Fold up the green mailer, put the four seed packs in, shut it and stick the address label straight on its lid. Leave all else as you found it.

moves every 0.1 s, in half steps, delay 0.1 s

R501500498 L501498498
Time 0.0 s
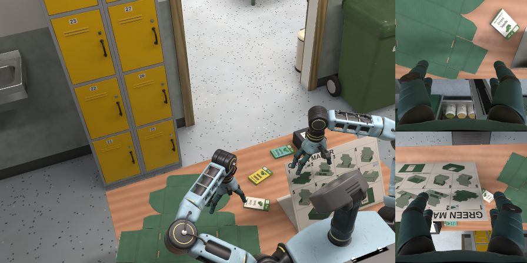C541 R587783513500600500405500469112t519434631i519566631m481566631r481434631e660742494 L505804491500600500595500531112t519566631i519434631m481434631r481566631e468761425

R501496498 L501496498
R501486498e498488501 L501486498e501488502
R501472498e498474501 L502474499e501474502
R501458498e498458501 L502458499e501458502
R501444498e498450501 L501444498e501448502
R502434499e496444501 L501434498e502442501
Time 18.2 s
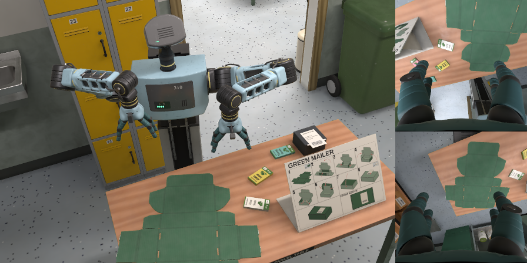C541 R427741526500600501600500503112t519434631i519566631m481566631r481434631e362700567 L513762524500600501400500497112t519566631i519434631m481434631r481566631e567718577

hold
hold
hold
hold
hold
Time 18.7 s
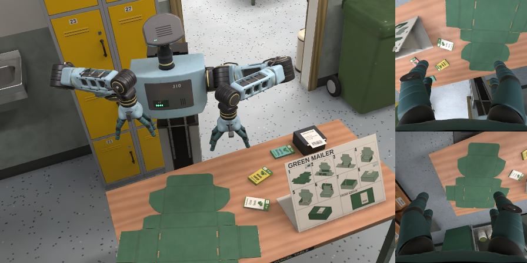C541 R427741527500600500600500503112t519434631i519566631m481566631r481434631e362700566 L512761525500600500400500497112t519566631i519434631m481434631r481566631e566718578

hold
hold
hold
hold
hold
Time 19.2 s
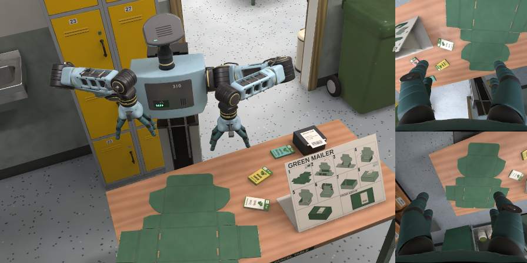C541 R427740528500600500600500503112t519434631i519566631m481566631r481434631e362700567 L512761526500600500400500497112t519566631i519434631m481434631r481566631e566718578

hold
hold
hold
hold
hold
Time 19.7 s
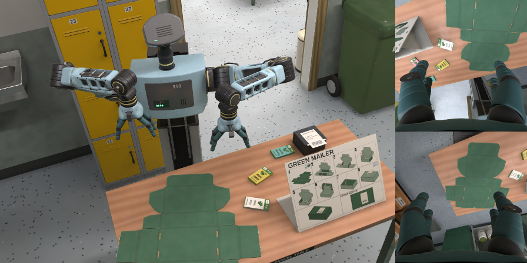C541 R427741528500600500600500503112t519434631i519566631m481566631r481434631e362700567 L512761525500600500400500497112t519566631i519434631m481434631r481566631e566718578

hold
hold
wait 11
L474510474
L452524443500502500500
L433542421
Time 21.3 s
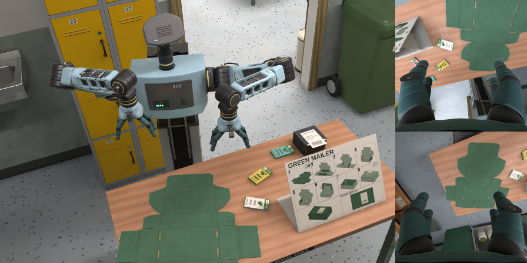C541 R427741528500600500600500503112t519434631i519566631m481566631r481434631e362700566 L511761525500600500400500497112t519566631i519434631m481434631r481566631e566718577

L427556414500504500500
L431568419498504501500
L434578424
L441586433
L446592436496502501500e435528443
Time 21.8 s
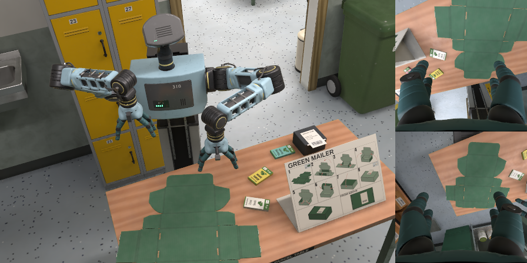C541 R426741527500600500600500503112t519434631i519566631m481566631r481434631e362700567 L498773508500600502400500499112t519566631i519434631m481434631r481566631e552719562

L449598441496504501500
L453602442
L454606446
L458602451498502501500
L470574467
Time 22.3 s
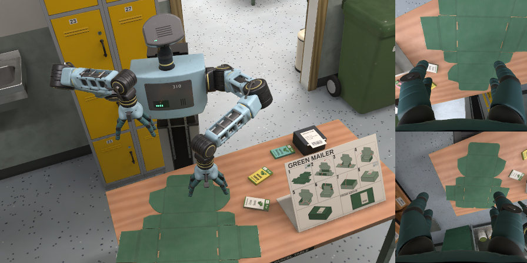C541 R426741527500600500600500503112t519434631i519566631m481566631r481434631e362700567 L487793495500600501400500501112t519566631i519434631m481434631r481566631e539726551

hold
L495512495
hold
hold
hold
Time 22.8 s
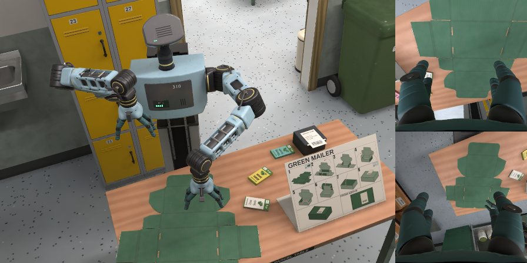C541 R426741528500600500600500503112t519434631i519566631m481566631r481434631e362700567 L484802491500600501400500502112t519566631i519434631m481434631r481566631e534731547

hold
hold
R501502498498502499500
R502508485491506498500
R503516464484510496500
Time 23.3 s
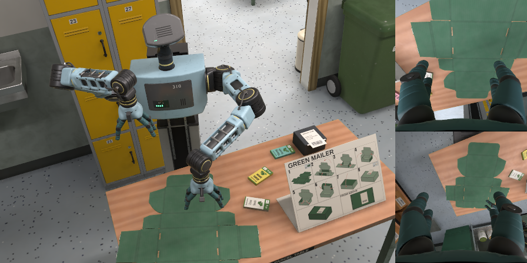C541 R426741527500600500600500503112t519434631i519566631m481566631r481434631e362700567 L484802491500600500400500502112t519566631i519434631m481434631r481566631e534731547

R504526437474516495500
R505534412463522491500
R505540389451526488500
R506540368442526484500
R507536355432522479500
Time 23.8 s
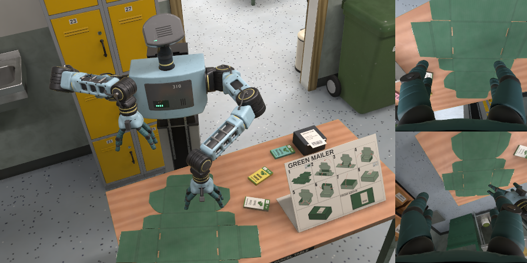C541 R427746513503598481600495491112t519434631i519566631m481566631r481434631e362702565 L484802491500600500400500502112t519566631i519434631m481434631r481566631e534731547

R513532347427516474500
R520526352421506469500
R536520364421492467500e487538481
R553518389422474465500e485540481
R573520425428456463500e485542481
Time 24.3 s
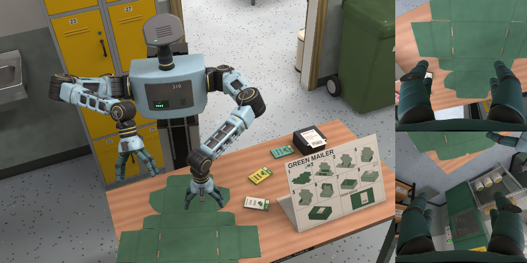C541 R431752482515576437596473489112t519434631i519566631m481566631r481434631e360709561 L484802491500600500400500502112t519566631i519434631m481434631r481566631e534731547

R593526469437436465500e485546481
R610534518448418468500e487548481
R620540561459402478500e490550480
R619544597468390490500e496548478
R606548619472384505500e504544476
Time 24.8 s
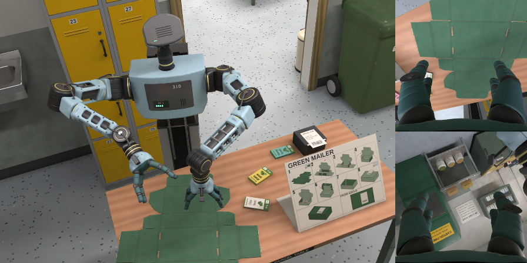C541 R450757474559538429580457543112t519434631i519566631m481566631r481434631e357717557 L484802491500600500400500502112t519566631i519434631m481434631r481566631e534731547

R583554625474384519500e512540474
R549568615477388537500e519536472
R511584596478398556500e525536470
R474596567479410570500e531534469
R439604535482426581500e532534471
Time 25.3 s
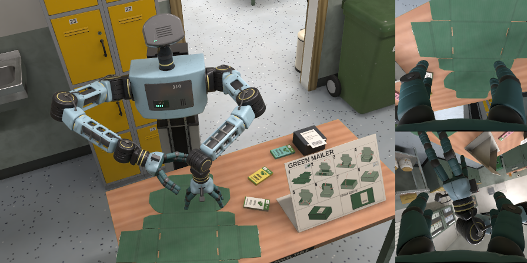C541 R467768498589542483528477593112t519434631i519566631m481566631r481434631e359724552 L484802491500600500400500502112t519566631i519434631m481434631r481566631e534731547

R410606505484444587500e532530473
R389598480487462590500e533528475
R376584463487476590500e533526477
R372566456488488586500e530524480
R376548453488498580500e526524483
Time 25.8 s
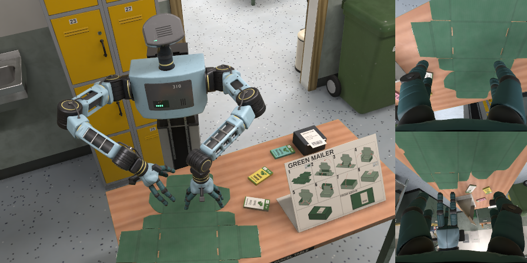C541 R449789500554584507496493600112t519434631i519566631m481566631r481434631e364730548 L484802491500600500400500502112t519566631i519434631m481434631r481566631e534731547

R387530456490504571500e525520485
R403516462491508560500e522518488
R421508469492508548500e518512491
R442502478495508535500e516510491
R464500489496504522500
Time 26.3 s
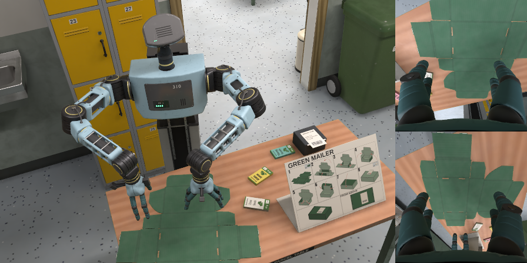C541 R426797491510600502499498600112t519434631i519566631m481566631r481434631e368734545 L484802491500600500400500502112t519566631i519434631m481434631r481566631e534731547

hold
hold
hold
hold
hold
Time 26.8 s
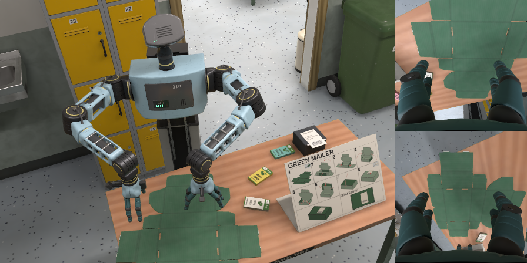C541 R421797489500600500501500600112t519434631i519566631m481566631r481434631e368735545 L484802491500600500400500502112t519566631i519434631m481434631r481566631e534731547

hold
hold
R501498504
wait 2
L489530505t500498500i500502500m500502500r500498500
L479562506t500495502i500508503m500508503r500492503
L469590508t500483505i500527506m500527506r500473506
L467598507t500496500i500504500m500504500r500496500
L465600509t500500498
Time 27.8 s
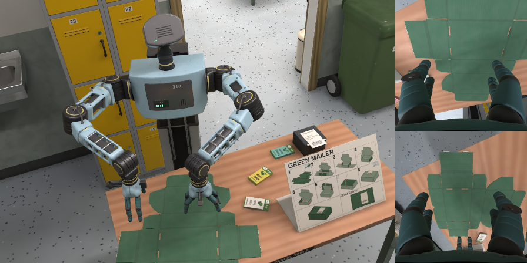C541 R421797489500600500501500600112t519434631i519566631m481566631r481434631e368734545 L481810491500600500400500501103t519560633i519441634m481441634r481559634e531735546

L465600509t500505497i500492496m500492496r500508496
L466600511t500500498i500497497m500497497r500503497
L467598509t500497500i500501499m500501499r500499499
L469596508t500496499i500503499m500503499r500497499
L469594508t500495501i500507501m500507501r500493501
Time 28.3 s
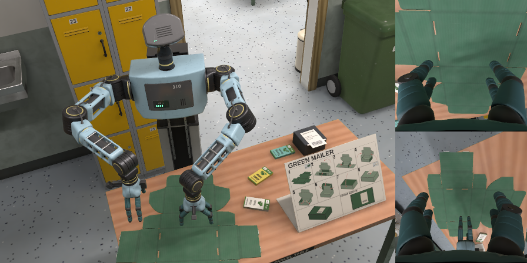C541 R421797489500600500501500600112t519434631i519566631m481566631r481434631e368734545 L474830492500600501400500502099t519558631i519442631m481442631r481558631e523746543

L473592507t500483502i500526502m500526502r500474502
L479586508t500494501i500508501m500508501r500492501
L487572506t500483500i500525499m500525499r500475499
L495556503t500507498i500489498m500489498r500511498
L499542502
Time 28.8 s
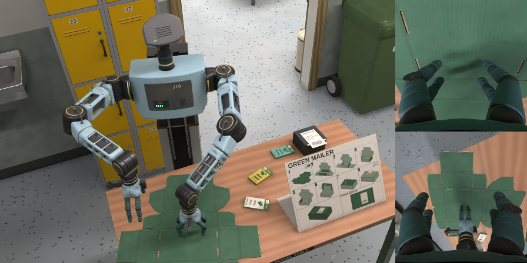C541 R421797489500600500501500600112t519434631i519566631m481566631r481434631e368734545 L469849493500600501400500502070t519545633i519459633m481459633r481541633e514758544

L501532502
L501520504498500501500
R501500502 Li500493499r500506499
L503516503t500501500i500493499r500507499
Li500492499r500508499
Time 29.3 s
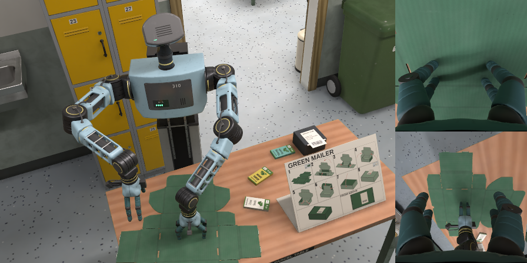C541 R421797490500600500501500600112t519434631i519566631m481566631r481434631e368734545 L468853493500600499400500502084t519552631i519452631m481448631r481548631e512762545

Li500491499r500509499
Li500492499m500498500r500509499
R498500501t500503501i500495502m500495502r500505502 L498514509i500499500r500510499
R495504503t500512504i500482505m500482505r500518505 L494510516i500502500m500497500
R493510506t500504501i500497501m500497501r500503501 L485510531r500500501
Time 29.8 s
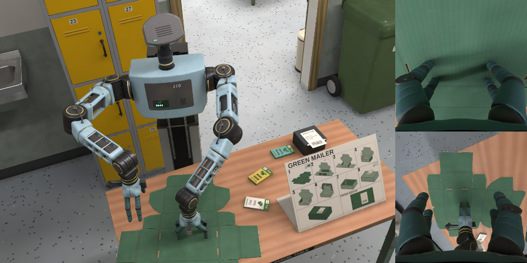C541 R421797490500600500501500600112t519434631i519565631m481565631r481435631e368735545 L468854493500600500400500502093t519553631i519443630m481448631r481555630e512762545

R492512508t500512503i500481504m500481504r500519504 L472508549i500503501r500496501e503486497
R490512509t500498498i500504497m500504497r500496497 L459508565
R488512509t500498498 L454508574m500502501r500496501
R488512509t500496497i500508496m500508496r500492496 L450508577502498499500r500496500
R488514509t500500499i500502498m500502498r500498498 L450508577i500504500m500504501
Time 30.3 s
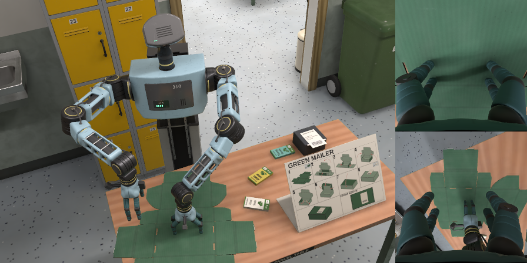C541 R419799491500600500501500600097t519442633i519555633m481555633r481445633e366735546 L462854501500600499400500501092t519553631i519445631m481443630r481555631e513759544

R488514507t500503499i500498499m500498499r500502499 L450508577t500501501i500504501r500496501
R488514507t500504499i500497499m500497499r500503499 L450508577i500505501m500505502
R488512509500502500500t500504500i500496500m500496500r500504500 L452508577m500506502r500497501
R490512509t500505500i500496500m500496500r500504500 L452508577m500506501
R490512509t500506500i500495500m500495500r500505500 L450510577502498499500t500497500i500508501m500509501r500492501
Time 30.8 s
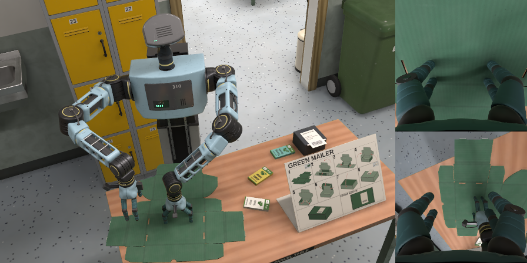C541 R417802492500600500501500600095t519445631i519556631m481556631r481444631e364737547 L452854516500600499400500500092t519554632i519446631m481444631r481553631e510756543

R490514509 L452510577t500490501i500517501m500518502r500483501
R488514509t500505500i500496500m500496500r500504500 L452510577t500483501i500527500m500527501r500474500
R488514507t500505500i500495500m500495500r500505500 L452510577i500522500m500523500r500480500
R491510506i500495500m500495500r500505500 L457512570t500494500i500509501m500513501r500492501
Rt500501500i500499500m500499500r500501500 L467514556t500502500i500496501m500503501r500503501
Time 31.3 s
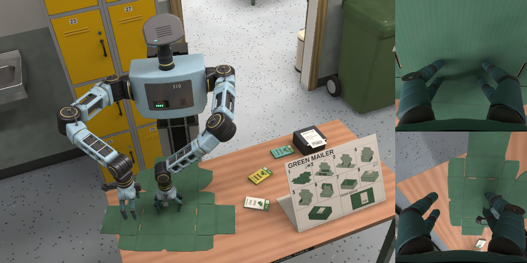C541 R414805494500600500502500600082t519452631i519550631m481550631r481450631e361738548 L442853530500600499400500499062t519542632i519464632m481457632r481537632e504755544

R499502502t500509500i500486500m500486500r500514500 L479514539t499506500i500490501m500497501r500510501
Rt500501500i500499500m500499500r500501500 Lt500508499i500488500m500494500r500512500
Rt500507500i500489500m500489500r500511500 Lt500507499i500487500m500494500r500514500
Rt500496500i500504500m500504500r500496500 Lt500506499i500484499m500491499r500518499
Lt500506499i500481498m500488498r500522498
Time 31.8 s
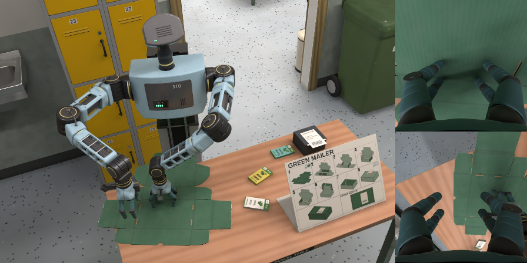C541 R413806494500600500502500600068t519458631i519542631m481542631r481458631e361738548 L437853537500600500400500500069t519547632i519462632m481457632r481536632e500756544

Lt500504500i500479498m500487498r500523498
Li500481498r500521498
Li500483498m500498500r500514498
R504500499 L505508503500498500500i500490498m500502500r500499500
R504500499 Li500497499m500502501r500493501
